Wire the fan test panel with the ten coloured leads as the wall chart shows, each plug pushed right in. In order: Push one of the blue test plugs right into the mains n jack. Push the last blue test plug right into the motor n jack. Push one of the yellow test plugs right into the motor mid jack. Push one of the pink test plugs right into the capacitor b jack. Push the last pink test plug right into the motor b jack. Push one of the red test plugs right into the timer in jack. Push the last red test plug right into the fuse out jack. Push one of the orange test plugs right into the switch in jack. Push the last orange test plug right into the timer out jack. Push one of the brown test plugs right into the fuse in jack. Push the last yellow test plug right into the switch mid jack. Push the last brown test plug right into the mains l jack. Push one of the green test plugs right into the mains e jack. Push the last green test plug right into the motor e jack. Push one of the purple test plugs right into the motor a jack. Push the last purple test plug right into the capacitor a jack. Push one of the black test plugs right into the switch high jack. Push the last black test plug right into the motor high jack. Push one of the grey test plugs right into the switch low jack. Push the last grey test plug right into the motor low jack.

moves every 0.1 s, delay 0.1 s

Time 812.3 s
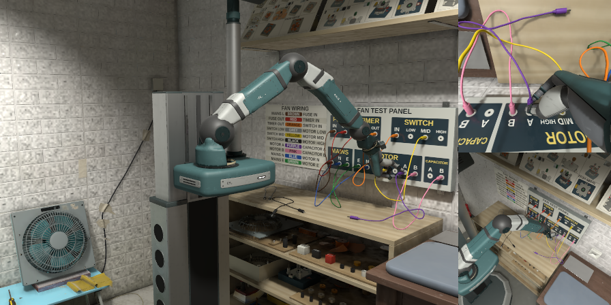C507 R661569634596527509472593525000t515537625i516559626m507545564e554472602

R501500500
R501500501t501508498i501492498
R501500501
R502499501m500499501
R502499501t501507498
R501500501
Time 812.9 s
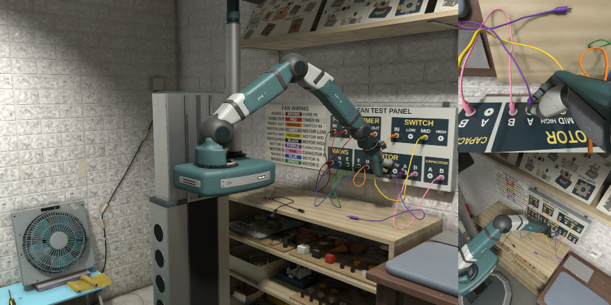C507 R662569634596527509472593525000t515537625i515559626m507544564e554473602

R501500501
R501499502
hold
R502500501t501508497i502491497
R502500501t501510497i502489496
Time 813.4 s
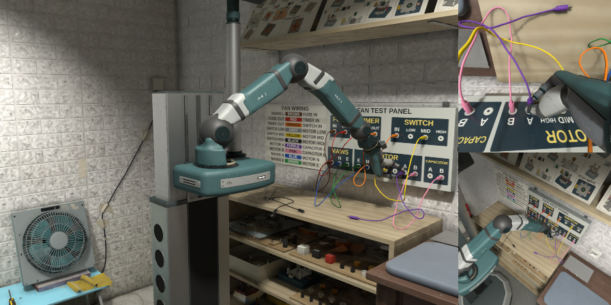C507 R662569635596527509472592525000t515537625i515559626m507544565e555473602

R502500501t501511497i502488496m500501499
Rt501512496i502488496
Rt501514495i502487495m500501498
Ri502486495
hold
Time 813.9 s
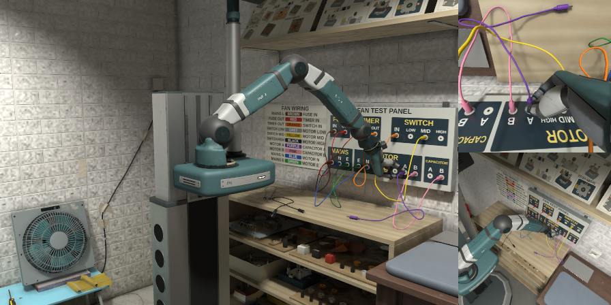C507 R663569635596527509472592525000t516537625i516559626m507545563e555474602

Rt501514495i502485495
R501500502500500500500t501515495i502484495
Ri502484494
R502500502
R503500503
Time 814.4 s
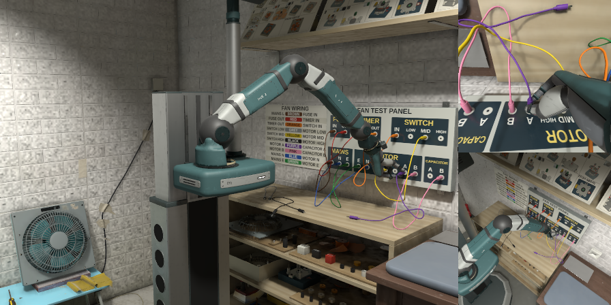C507 R663569635596527509471592525000t516537625i516558626m507545563e555474603

hold
hold
hold
R501500502
hold
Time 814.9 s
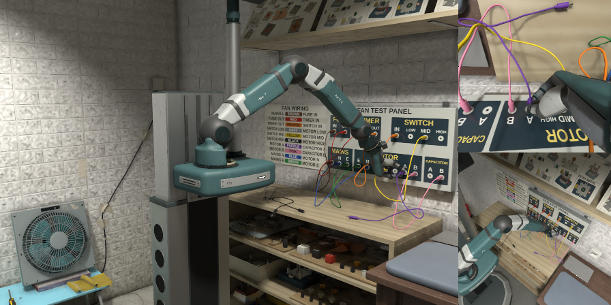C507 R663569636596527509471592526000t516537625i516558626m507545563e555474603

R502500502
hold
R502500502
hold
hold
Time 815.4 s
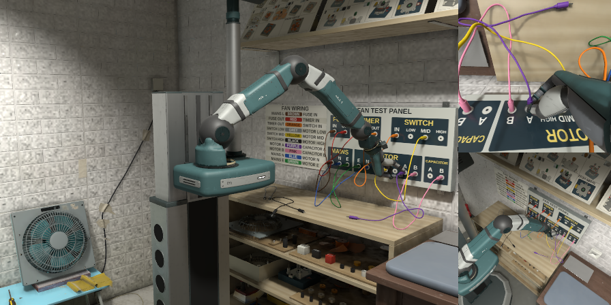C507 R663569636596527509471592526000t516537625i516558626m507545563e555474603

R500500500500500500500
hold
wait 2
R500500500t500516494
hold
hold
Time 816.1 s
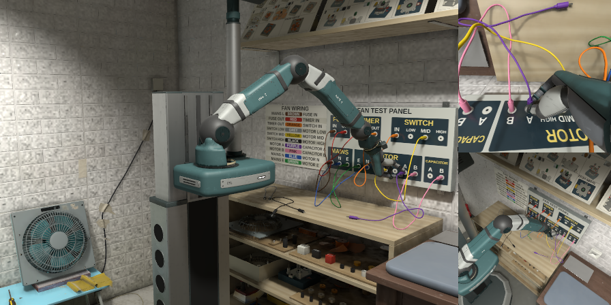C507 R663569636596527509471592526000t516537625i516558626m507545563e555474603

hold
Rt500511496i502489496
Rt500503499i501497499
Rt500499500i500501500
Rt500497500i499503500
Rt500494500i499505500m500500501
Rm500501503
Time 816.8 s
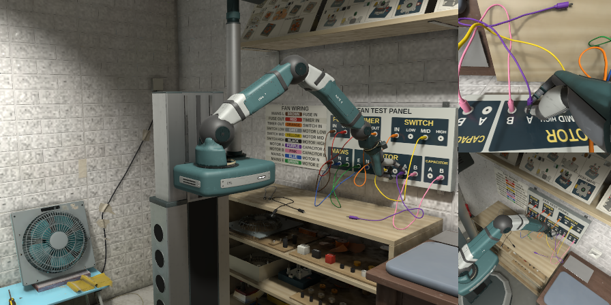C507 R663569636596527509471592526003t516534625i515561626m507545563e555474603

Ri500502500m500499506
Rt500499500m500498508
R499500499i500499500
R499501497m499501503
R498502495500501499500m499500502
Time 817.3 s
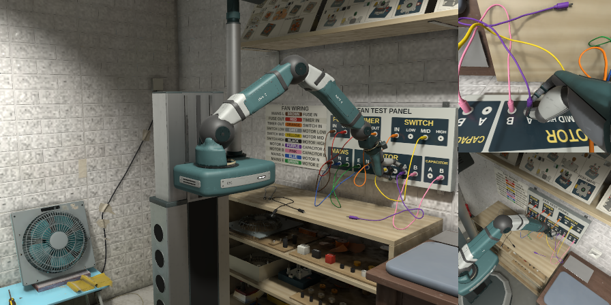C507 R663569636596527509471592526008t515530625i515564626m507543571e555474603

R499501496m500500502
hold
Rt499502500i500497500m500500502
Rt500506500i501493500
Ri501493500
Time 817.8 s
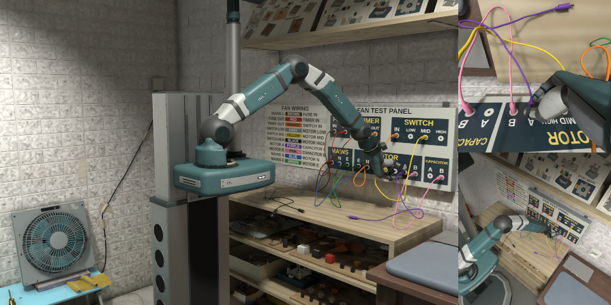C507 R663570635596527508472592526006t515531625i515562626m506544574e555474602

Rt500505500i501492500
Rt500502500i501496499
R500500500500500500500t501513495i502485494m500500498
R500500500t503525489i505474487m500500497
Rt504532485i506469483m500500497
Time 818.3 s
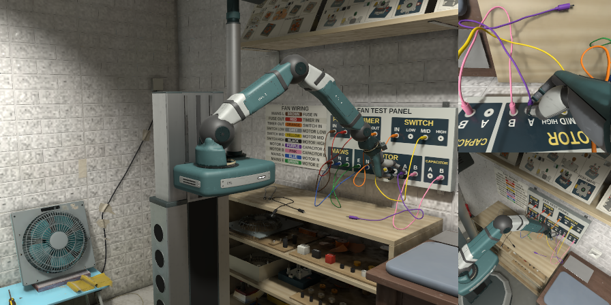C507 R663570635596527508472592526000t515535625i516556627m506544573e555474602

Ri506470484m500500497
R500499500t503528488i505473486m500500497
R501498501t502520492i504480491m500500497
R503498503t501515495i502485494m500500497
R505498504t502516494i503483493m500500497
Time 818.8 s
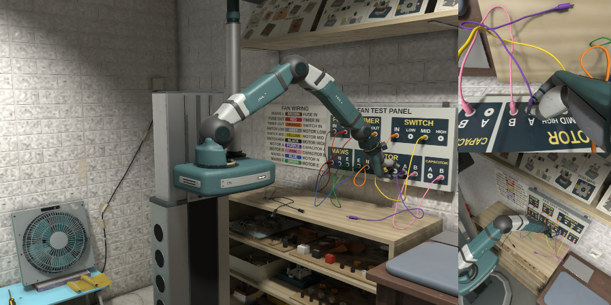C507 R663570635596527508472592526000t515536624i516556626m506544569e555474602

R506498506t502519493i504480492m500500497
R507498507t501522492i504476490m500500497
R508497508500499499500t501525490i505473488m500500497
R509497508t500527488i504471485
Rt501529486i505467482m500501498
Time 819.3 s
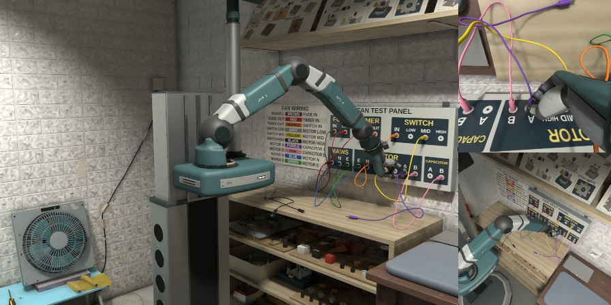C507 R665570636596527509471592526000t518537624i517557626m506544564e556475603

Ri505468483
hold
R506497506
Rt501527488i505469484
R503498503t500513495i502484494
R499499500t500499500i500501500
R498500498t500498500i500502500
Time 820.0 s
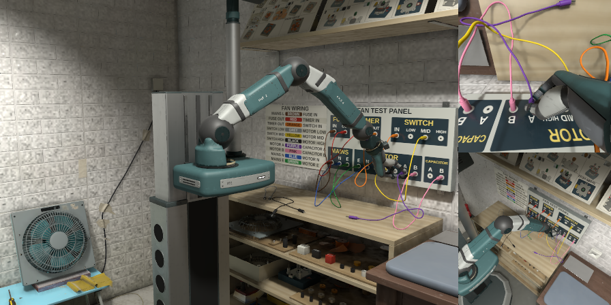C507 R665569636596527509472592526000t518538624i517557626m506545563e556475603

hold
R493498498t500499500
R484496496t500496500i499504500m500500501
R474494490t499490500i499509499m500500502
R465493483500501500500t498492500i498508498m500499507
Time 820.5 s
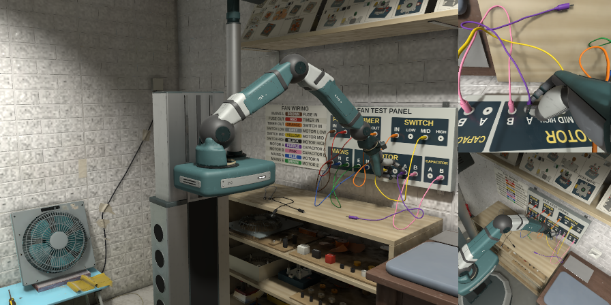C507 R661569635596527509472593526004t517534624i517561627m506545563e554472602

R461494475501503501500t498496500i499503499m500499504
R461494469501504501500m500499507
R461495468503507502500m500500505
R459498471507512504500m500500505
R460500477509514505500
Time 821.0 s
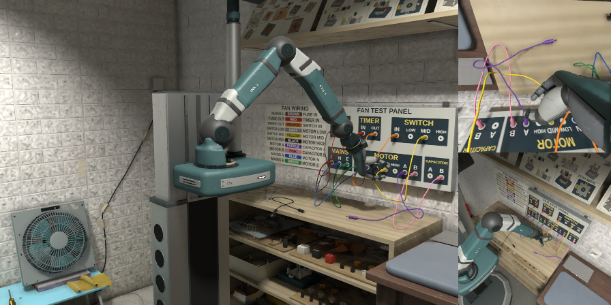C507 R641566622596528503473591530013t515527624i515567625m506543571e542459596

R465501484510514505500m500500502
R471501490511515505500
R475502495511515505500
R479503499511514505500
R482503501511514505500
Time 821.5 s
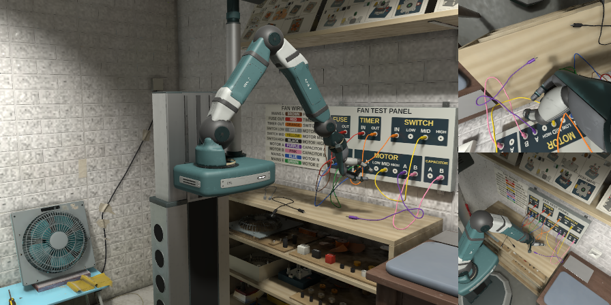C507 R622567613591537484476581554013t515527624i515567625m506543574e532451592

R484504503511514505500
R484504505511514505500
R485503506511514505500
R486503506511514505500
R488504506511514505500
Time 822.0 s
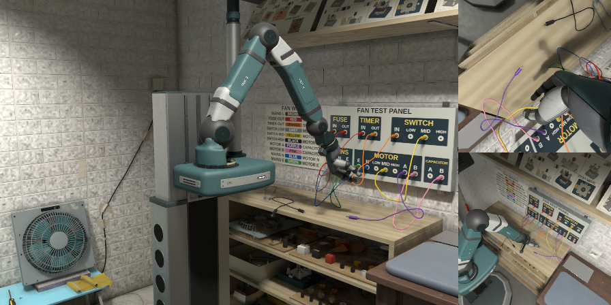C507 R613569614581550471487565574013t515527624i515567625m506543574e529449593

R488504507511514505500
R488504508511514505500
R488503508511514505500
R488504508511514505500
R488504509511514505500
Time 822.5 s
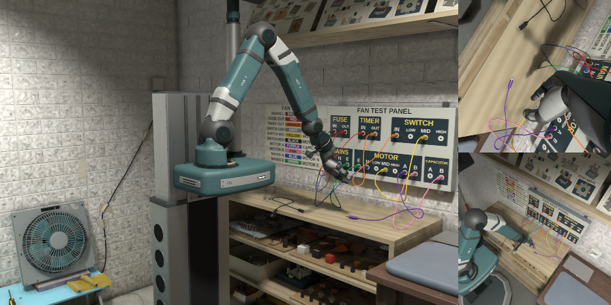C507 R606572617567564463503548588013t515527624i515567625m506543574e527449594

R487505510511514506500
R487505510511514506500
R487506511511513506500
R487506512511513506500
R486507513511514506500
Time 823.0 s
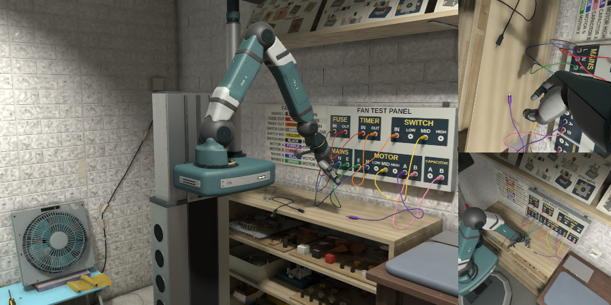C507 R598575622549578462523530592013t515527624i515567625m506543574e526449595

R486508515511514506500
R485508517511513506500
R484509519511513506500
R484510520512513507500
R484511521512514507500
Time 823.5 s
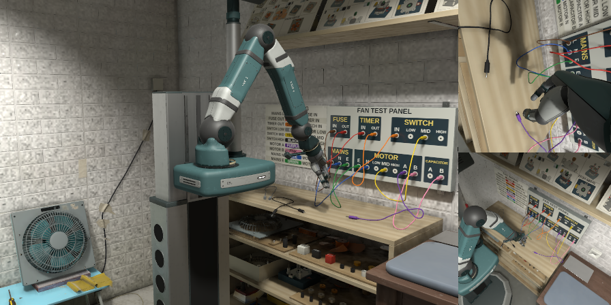C507 R590580631531590469544515588013t515527624i515567625m506543574e527450599

R483511521512513507500
R484510521511513507500
R486509518510511506500
R489507514508509505500
R492505509505506504500
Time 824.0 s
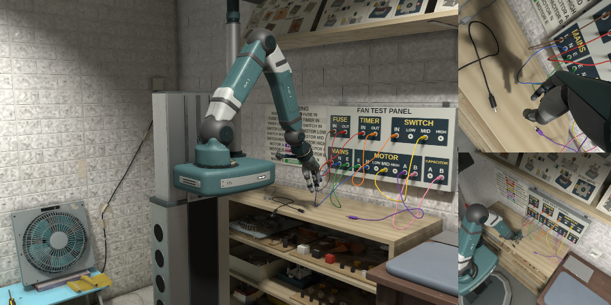C507 R581586642513598484563504577013t515527624i515567625m506543574e528452604

hold
hold
hold
B501500500
B509500501
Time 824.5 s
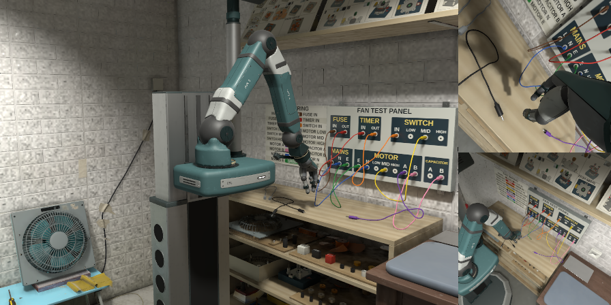C507 R579587644509599487567504574013t515527624i515567625m506543574e529453606

B523500502
B538500505
B549500507
B556501508
B557501508
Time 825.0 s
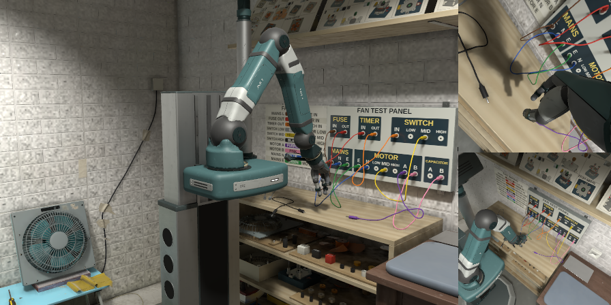C507 R590587631509599487567504574013t515527624i515567625m506543574e538453595

B554501505
B548500503
B537500502
B523500502
hold
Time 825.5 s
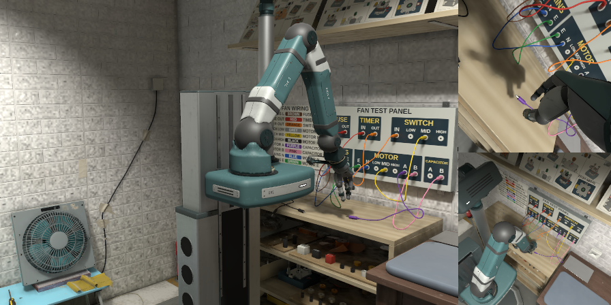C507 R606587613509599488565503576013t515527624i515567625m506543574e555453575

hold
hold
hold
hold
hold
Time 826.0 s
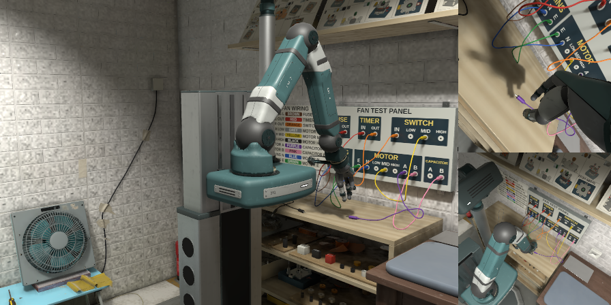C507 R606587613509599488565504576013t515527624i515567625m506543574e556453574

hold
hold
R506508501500501500500
R513516503501501499500
R518522504501502498500
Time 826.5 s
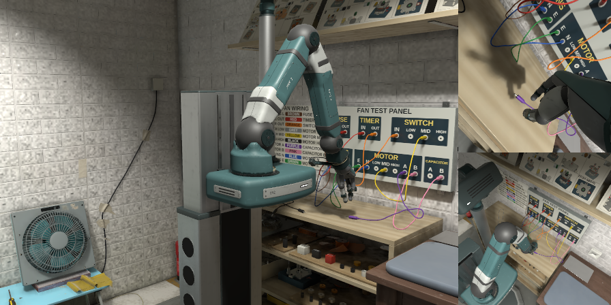C507 R608589613509599488566503575013t515527624i515567625m506543574e558454574

R519524505501502498500
R516521504501502499500
R512515502501501499500
R507508501
hold
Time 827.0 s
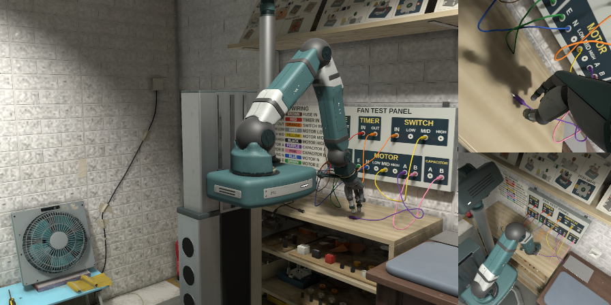C507 R616600616511599489568501573013t515527624i515567625m506543574e568464580

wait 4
R499500500
hold
hold
hold
R497506507500499500500
R494513513500497500500
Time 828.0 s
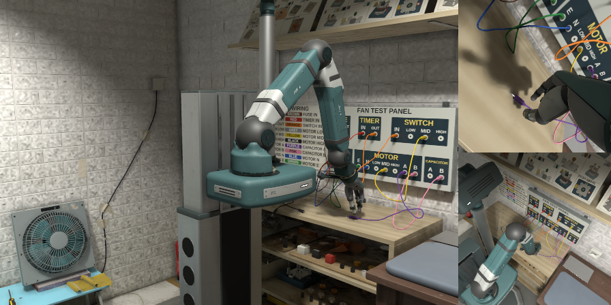C507 R616600616511599489568500574013t515527624i515567625m506543574e569464580

R495516510
R497515505
R498509502
R499503501
R499502500500500500500
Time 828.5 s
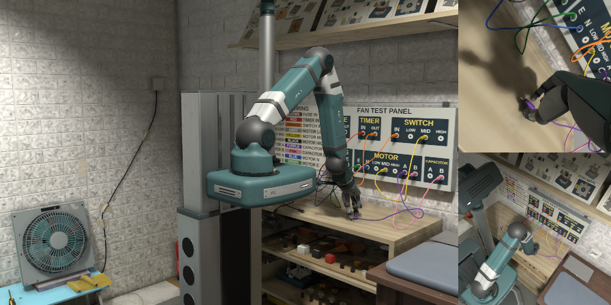C507 R615606620512599490566500575012t515527624i515566625m506543574e571470585

Rt501504499i501495499m500500499
Rt501509498i501491498m500500497
Rt501510498i502490498
R500501499500501501500m500500497
R501500500503506503500m500500497
R503500501506512506500i500497499m500500497
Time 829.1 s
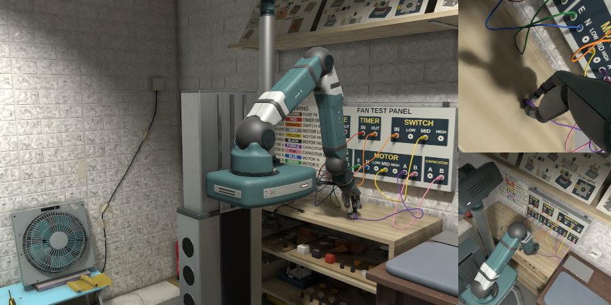C507 R615606620511599491567500574001t516535623i517559624m506544571e571470585

R504500502508515507500t500503499i500497499m500500497
R504500502508515507500t500502500i499498500m500500497
R503500501508515506500t500500501i499501501m500500497
R503500501509515506500t500499501i499502501m500501498
R503500501509515505500t500501500i500500501m500501500
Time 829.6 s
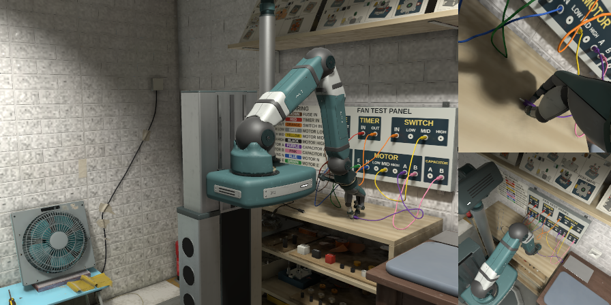C507 R616606621497600505585500553002t515534623i516559624m507544566e572470584

R504500501510515505500i500499500m500500501
R503501501510515505500t500502500i500498500
R502501501511514504500t500502500i500498499m500500501
R502501501511514503500t500503499i500498499
R502501501512513503500t501504499i500497499
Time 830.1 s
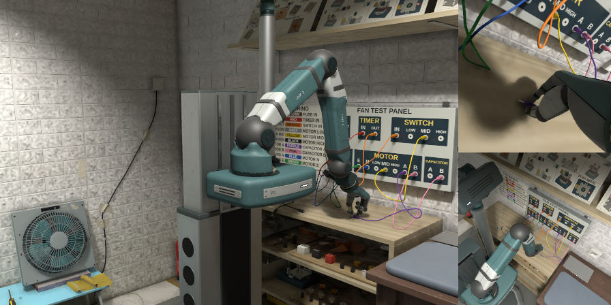C507 R617606623493596525596500528002t515534624i516559625m507544567e574472584

R502501501512513502500i500496499m500500499
R502501501512513502500i500497499
R501502501513512501500t501502500
R501502501514512500500i500499500
R501502501514511500500i500498500m500500501
